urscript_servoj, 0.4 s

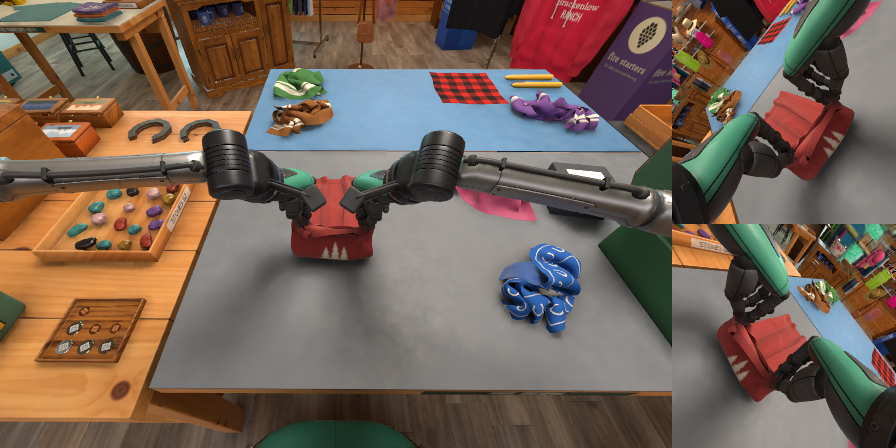R joints 79 47 -84 118 49 -64 50, 479 -58 98, -1 0 -100, 90 45 -1, 0, tips 16 38 125, 22 52 126, 5 53 125, -12 47 122, -28 49 110. L joints 95 48 -100 118 52 -56 57, 482 64 101, 1 0 -100, -90 44 -1, 0, tips 15 -42 124, 21 -49 125, 7 -54 125, -13 -47 122, -28 -49 110. Torso joints 250. Base. Head 0 43. Camera 133 0 499, 65 0 -76, 0 -100 0
servoj([1.3785, 0.8251, -1.4652, 2.0572, 0.8509, -1.1125, 0.8768]) # right
rq_move(255) # right
set_thumb([0.016, 0.038, 0.125]) # right
set_index([0.022, 0.052, 0.126]) # right
set_middle([0.005, 0.053, 0.125]) # right
set_ring([-0.012, 0.047, 0.122]) # right
set_little([-0.028, 0.049, 0.110]) # right
servoj([1.6500, 0.8389, -1.7513, 2.0642, 0.9050, -0.9777, 0.9928]) # left
rq_move(255) # left
set_thumb([0.015, -0.042, 0.124]) # left
set_index([0.021, -0.049, 0.125]) # left
set_middle([0.007, -0.054, 0.125]) # left
set_ring([-0.013, -0.047, 0.122]) # left
set_little([-0.028, -0.049, 0.110]) # left
set_torso([0.250])
set_base([0.000, 0.000, 0.0000])
set_head([-0.0010, 0.7492])

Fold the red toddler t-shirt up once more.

servoj([1.3960, 0.7988, -1.4656, 1.9839, 0.8816, -1.0880, 0.8343]) # right
set_thumb([0.021, 0.082, 0.099]) # right
set_index([0.018, 0.026, 0.113]) # right
set_middle([0.005, 0.041, 0.119]) # right
servoj([1.6496, 0.8108, -1.7402, 1.9904, 0.9388, -0.9547, 0.9449]) # left
set_thumb([0.021, -0.082, 0.099]) # left
set_index([0.018, -0.025, 0.113]) # left
set_middle([0.005, -0.041, 0.119]) # left
set_little([-0.028, -0.050, 0.110]) # left
